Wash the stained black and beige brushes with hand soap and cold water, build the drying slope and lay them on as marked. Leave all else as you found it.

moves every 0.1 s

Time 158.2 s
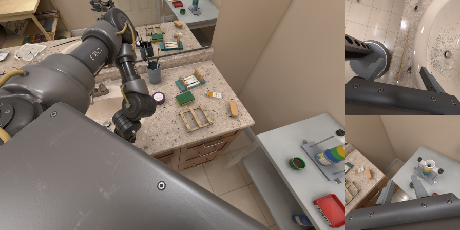C557 R633594290527571566593500463045e650544196 L439657305464593488468500595094e452561364 E531557

L500500500500500500460
L500500500500501500460
L500500500500501500460
L500500500500500500468
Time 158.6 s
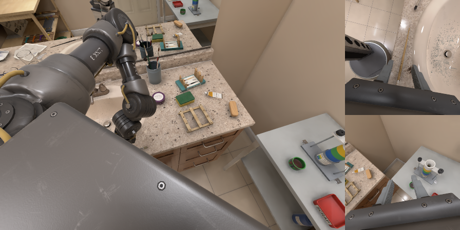C557 R633594290527570566593500463045e650544196 L439657305464593489469500595040e453561364 E531557

hold
hold
hold
hold
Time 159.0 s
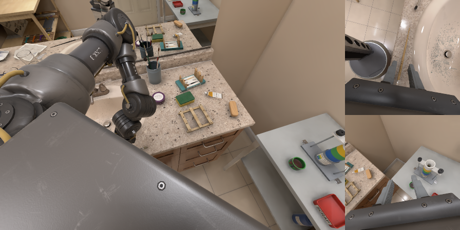C557 R633594290527570566593500463045e650544196 L439657305464593488469500595029e452561364 E531557

L499501499
L498506499e491511499
L497514500e480521498
L495521500e476528495
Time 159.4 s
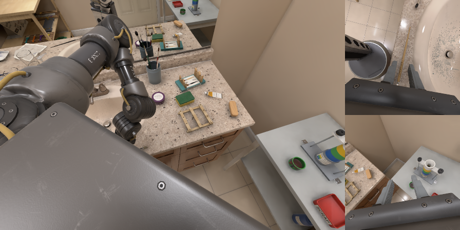C557 R633594291527570566593500463045e650544196 L439661305464593488469500595029e448565364 E531557

L495524500e476529494
L496522499e478526494
L497517500e482520494
L499511500e489512496
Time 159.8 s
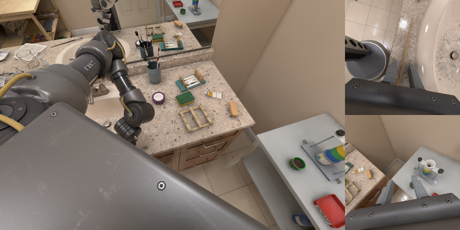C557 R633594290527571566593500463045e650544196 L437669305464593488469500595029e440576362 E531557

L500507500e495508497
L500503499
hold
L500500500
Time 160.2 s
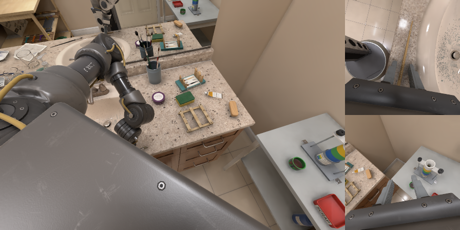C557 R633594290527571566593500463045e650544196 L437670305464593488469500595029e438578361 E531557

hold
L500500500500500500470
hold
hold
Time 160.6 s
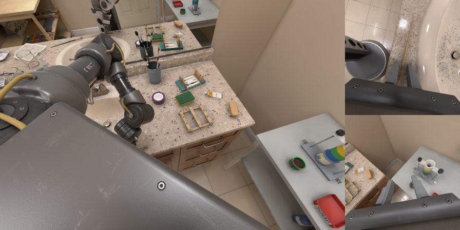C557 R633594290527570566593500463045e650544196 L437670305464593488469500595013e438578361 E531557

hold
hold
hold
hold
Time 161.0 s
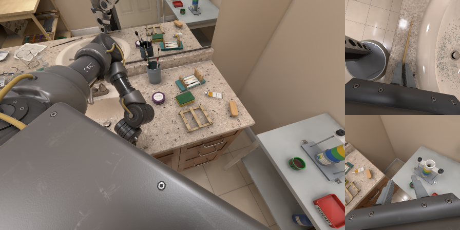C557 R633594290527570566593500463045e650544196 L437670305464593488469500595006e438578361 E531557

hold
hold
hold
hold
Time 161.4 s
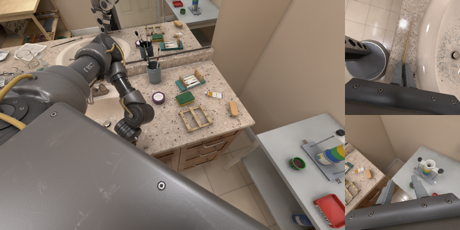C557 R633594290527570566593500463045e650544196 L437670305464593488469500595006e438578361 E531557

L500494500
L500486500
L503476504500503500500
L506469510500507500500
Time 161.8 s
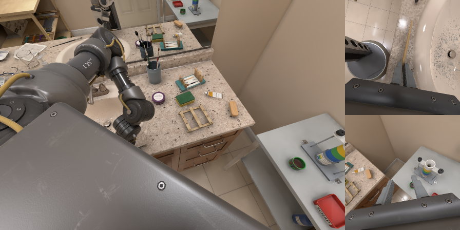C557 R633594290527570566593500463045e650544196 L438663306464593489471500596006e440574362 E531557

L511474518501513501500
L515485525501517501500
L518493529501519501500
L519496531501520501500e524482501
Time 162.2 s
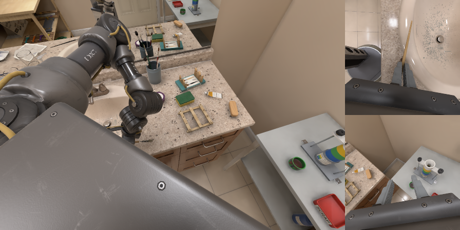C557 R633594291527571566593500463045e650544196 L444657316462592499495499600006e447565364 E531557

L518497530501520500500e529477500
L518497530502520500500
L519497530502520500500
L520496530501520501500
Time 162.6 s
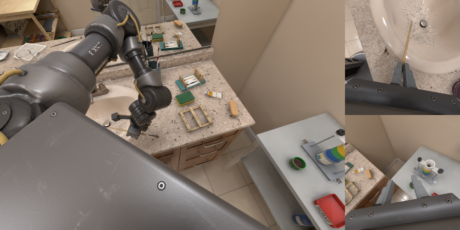C557 R633593291527570566593500463045e650544196 L452655328463592512523497597006e456557364 E531557

L519497530501520500500
L519497530501520500500
L519497530502519500500
L520497529502520500500e505488501
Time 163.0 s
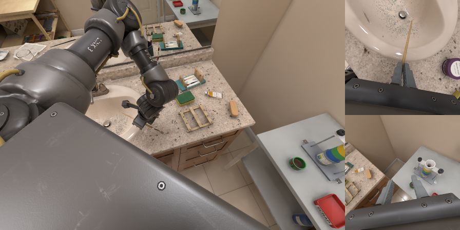C557 R633593290527570566593500463045e650544196 L460654341467592523549496587006e458553364 E531557

L519497528501520500500
L520497529501520501500
L520497530502520501500
L520496529502520500500
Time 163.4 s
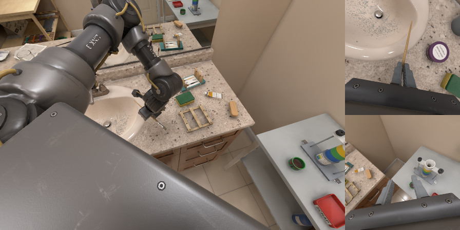C557 R633594291527571566593500463045e650544196 L467654351473591532570495572006e458550364 E531557

L519496529501520500500
L520497529501520500500
L520497529501520500500
L520497528501520500500
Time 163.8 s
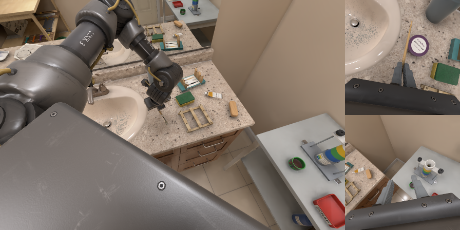C557 R633594290527570566593500463045e650544196 L476653365484590540589495546006e454548365 E531557

L521496528501520500500e482499502
L521496528501520500500e479503503
L520497528501520500500e475507501
L520497528502520500500e476509501
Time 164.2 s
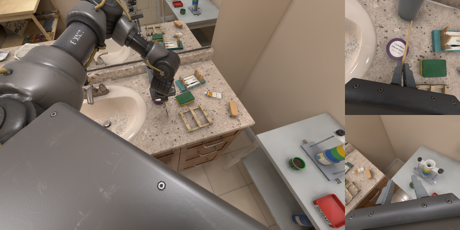C557 R633594291527570566593500463045e650544196 L484651376496590544598495520006e446549366 E531557

L520496528502520500500
L520496527501520500500
L521496527501520500500
L521497527501520500500
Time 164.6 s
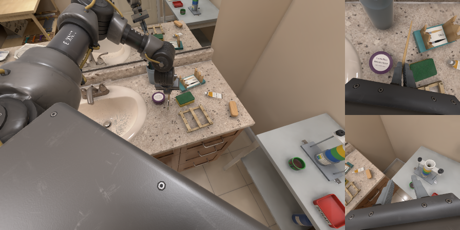C557 R633594290527570566593500463045e650544196 L493650388508589545600496492006e440550366 E531557

L521497527502521500500
L520497527501521500500e490504499
L520496526501520500500e492506500
L520497526501520500500
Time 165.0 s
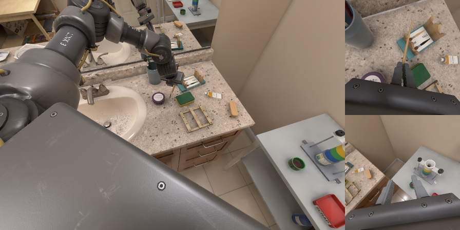C557 R633594290527571566593500463045e650544195 L501648399520589542593496464006e437550365 E531557

L521497526501520501500
L522495526501520501500
L521496526502520500500
L520497526502520500500
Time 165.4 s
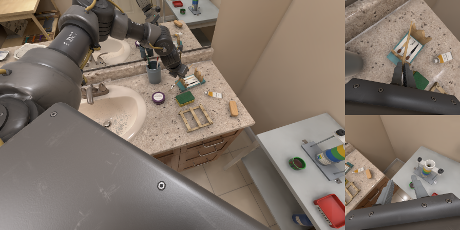C557 R633594290527570566593500463045e650544196 L510647410530588537579498439006e440551366 E531557

L520497526501520500500
L520496525501520500500
L520496525501520500500e523509499
L519497525501520501500
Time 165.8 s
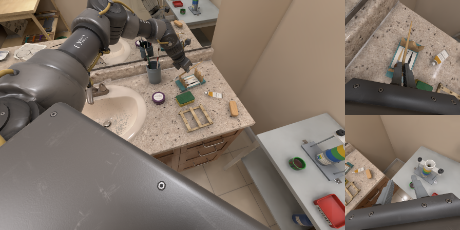C557 R633594291527570566593500463045e650544196 L518645421539588527559499419006e448553365 E531557

L516498521501517501500
L512498516502512500500
L507498509501507500500
L502499504
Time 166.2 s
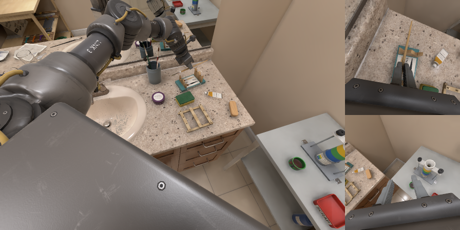C557 R633594290527571566593500463045e650544196 L523645426542588522545500411006e458557364 E531557

hold
hold
hold
L500506500
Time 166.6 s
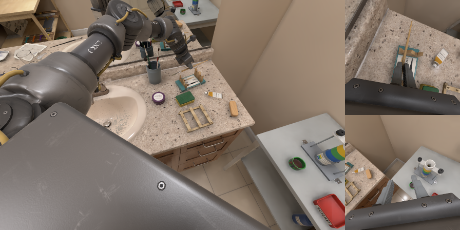C557 R633594290527570566593500463045e650544196 L523645427542588522545500411006e459557364 E531557

L500513500
L500519499
L500521499
L501520500
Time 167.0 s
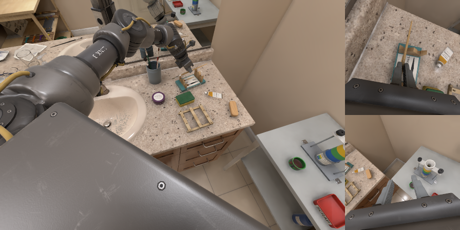C557 R633594290527571566593500463045e650544196 L523653426542588522545500411006e461562363 E531557

L500518500
L500512500
L500509499
hold
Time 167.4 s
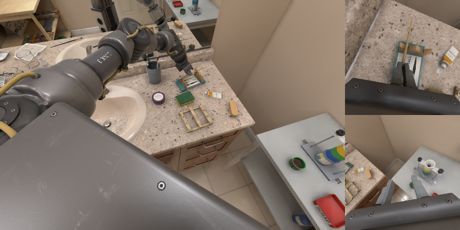C557 R633594290527570566593500463045e650544196 L523658426542588522545500411006e463567362 E531557

hold
hold
hold
L500500500
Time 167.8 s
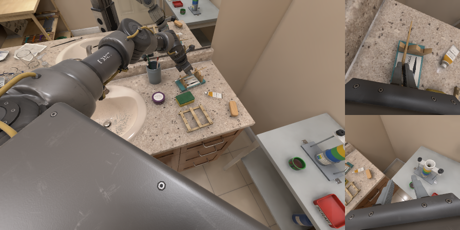C557 R633594290527570566593500463045e650544196 L523658426542588522545500411006e463567362 E531557

L500500500500500500514
hold
hold
hold
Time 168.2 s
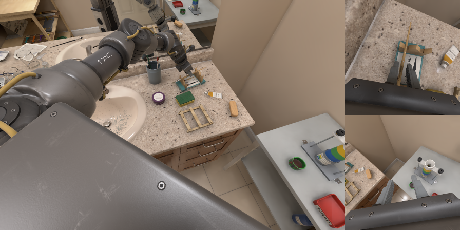C557 R633594290527571566593500463045e650544196 L523658426542588522545500411020e463567361 E531557

hold
hold
L499496500
L498489500
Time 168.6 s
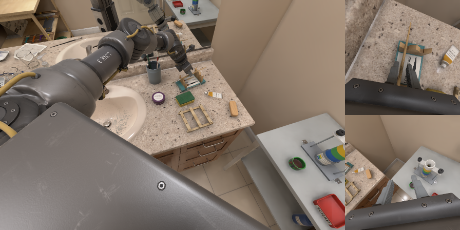C557 R633594290527571566593500463045e650544196 L522657426542588522545500411020e463567362 E531557

L496478498500499500500
L493469495500496500500
L488470492500491500500
L483480487500486500500
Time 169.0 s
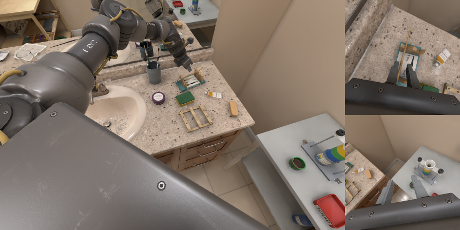C557 R633594291527570566593500463045e650544196 L519646424540588526553501415020e454557365 E531557

L479491483500482500500
L478497483499481499500
L478501484499480499500
L477502484500480500500
